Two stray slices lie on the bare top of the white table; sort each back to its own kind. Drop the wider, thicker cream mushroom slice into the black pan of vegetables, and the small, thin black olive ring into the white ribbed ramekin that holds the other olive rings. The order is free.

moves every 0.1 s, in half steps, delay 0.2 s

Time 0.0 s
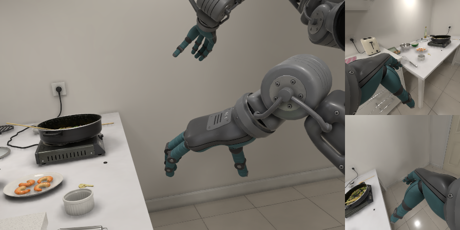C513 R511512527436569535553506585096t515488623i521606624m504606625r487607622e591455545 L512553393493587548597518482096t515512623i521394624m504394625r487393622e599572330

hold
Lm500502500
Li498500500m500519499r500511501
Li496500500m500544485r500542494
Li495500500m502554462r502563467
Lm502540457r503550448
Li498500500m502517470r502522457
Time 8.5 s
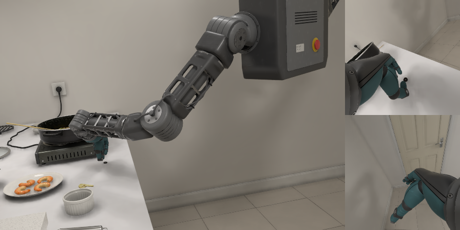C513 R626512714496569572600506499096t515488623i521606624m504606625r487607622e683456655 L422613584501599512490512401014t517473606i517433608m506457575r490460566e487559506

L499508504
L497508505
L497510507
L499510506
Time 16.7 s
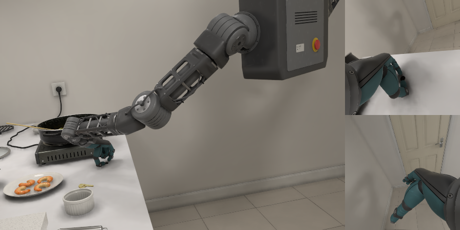C513 R626512714496569572600506499096t515488623i521606624m504606625r487607622e683456655 L423621587506599510450512414009t517470606i518436607m506456574r490460566e479553523

Lt500498500i500505500
Lt500497500i500505500
Lt500497500i500505500
Lt500499499i500501499r500500499
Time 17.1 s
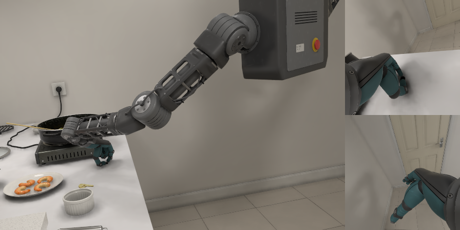C513 R626512714496569572600506499096t515488623i521606624m504606625r487607622e683456655 L423621587506599510450512414004t517467606i518441608m506456574r490460566e479553523

Lm500500497r500500497
Lt500498498i500502499
Lm500500497r500500497
Li500502500m500500497r500499498
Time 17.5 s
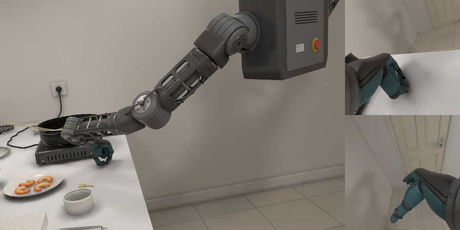C513 R625512714496569572600506499096t515488623i521606624m504606625r487607622e683456655 L423621587506599510450512414002t517466606i519443607m506456573r490460565e479553523

Lt500499500r500499498
Lt500499500i500501500
hold
Li500499500
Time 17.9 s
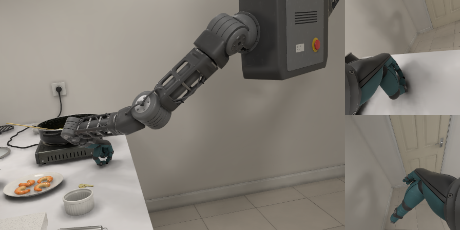C513 R625512714496569572600506499096t515488623i521606624m504606625r487607622e683456655 L423621587506599510450512414000t517465605i519445607m507456569r490459562e479553523

Lt500503501i499494501m500500502r500501502
L500498500t500507501i499489501m500501504r500501504
Lt500508502i498489501m500500505r500501505
L500500500498500502500m500500502r500500503
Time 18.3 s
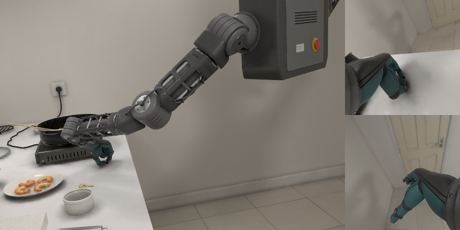C513 R625512714496569572600506499096t515488623i521606624m504606625r487607622e683456655 L423621587506599510450512414000t517465606i519444607m507456569r490459562e479553523

L502502502495500505500t500502500m500500501
L502504502t500501499
L500504502496500503500
hold
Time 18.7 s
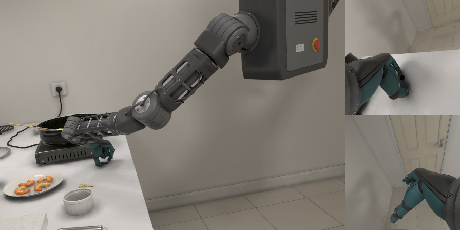C513 R625512714496569572600506499096t515488623i521606624m504606625r487607622e683456655 L423621587505599509450510414013t517472607i517433608m507457573r490460566e479554522

hold
hold
L503500504
L505500505t500496501i501505500
hold
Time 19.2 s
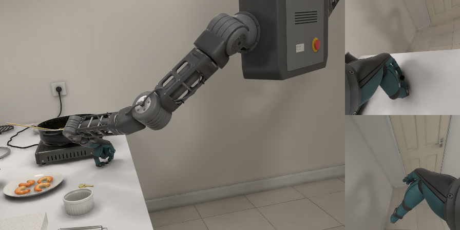C513 R625512714496569572600506499096t515488623i521606624m504606625r487607622e683456655 L423621587503600507450508414013t517473606i517433608m507457574r490460566e479554522

Lt500496500i501505500
Li500505500
Lt500498500i500505500
Lt500498500i500505500
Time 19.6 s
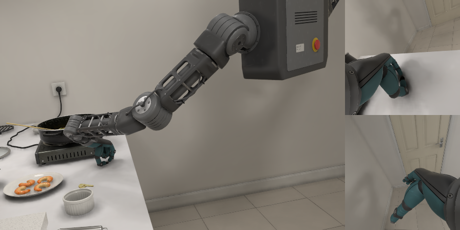C513 R625512714496569572600506499096t515488623i521606624m504606625r487607622e683456655 L423621588503600507450508414007t517469607i518438608m507457574r490460566e480554522

Lt500499500i500501500
Lt500500499i500502499m500500499r500500499
Lm500500498r500500497
Lt501498499i501503499m500500497
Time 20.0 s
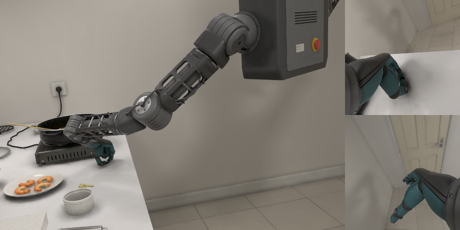C513 R625512714496569572600506499096t515488623i521606624m504606625r487607622e683456655 L423621588504600507450508414003t517468607i518442609m507457574r490460566e480554522

Lm500500497r500500497
Lr500499498
Lt500498499m500499498r500499498
Li500503498
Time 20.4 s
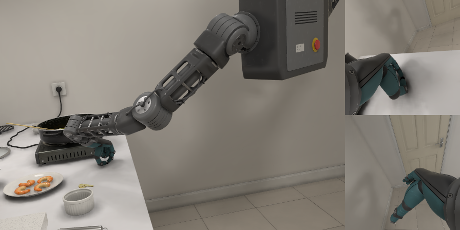C513 R625512714496569572600506499096t515488623i521606624m504606625r487607622e683456655 L423621588504600507450508414003t518467606i519442608m507457571r490460563e480554522

L500490500
L500470498
L499452484500498502500
L499446460499494508500i500502500
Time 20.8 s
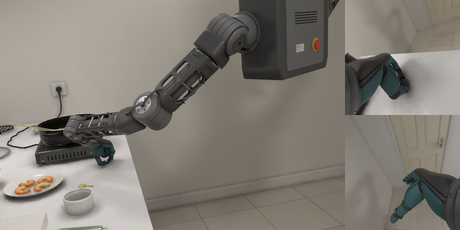C513 R626512714496569572600506499096t515488623i521606624m504606625r487607622e683456655 L423621588504600507450508414003t518467606i518443608m507456569r490459561e480554522

L500456429500490514500t500499500
L501474425501490516500t499496501i500503501m499501506r500501505
L500490455t499496501i500504501
Lt499496500m500500504
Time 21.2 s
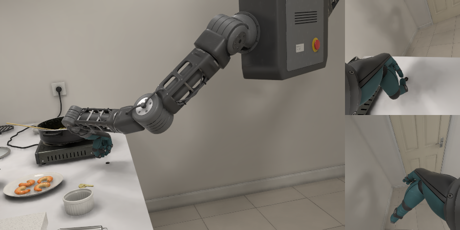C513 R625512714496569572600506499096t515488623i521606624m504606625r487607622e683456655 L423611581498600507453506412000t518465605i519445607m507456569r490459561e482554509

L499500504t500496500
Lt500496500
Lt500496500
Lt501499499i501503498m500500499r500500499
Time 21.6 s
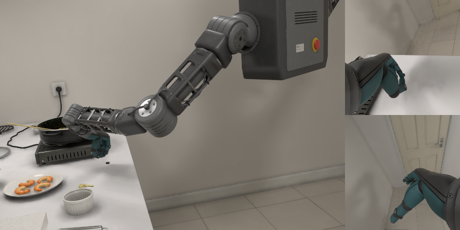C513 R625512714496569572600506499096t515488623i521606624m504606625r487607622e683456655 L422609575493599508455504411000t517461606i519448609m506457574r490460566e484554502

Lt501499498m500500497r500500497
L499504506500500498500m500500498
L498518527497502494500t500503499i499497499r500500499
L498532547496504490500t500509502i499489500m500500502r500500502
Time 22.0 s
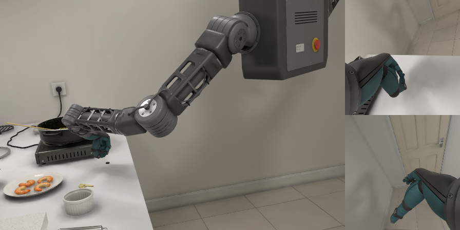C513 R625512714496569572600506499096t515488623i521606624m504606625r487607622e683456655 L422610575494599508455504411000t517460606i519449608m507457573r490460565e484554502

L499538555496506489500t500510501i498485500r500500503
L498534547496506489500t500509500m500500502
L498520527
hold
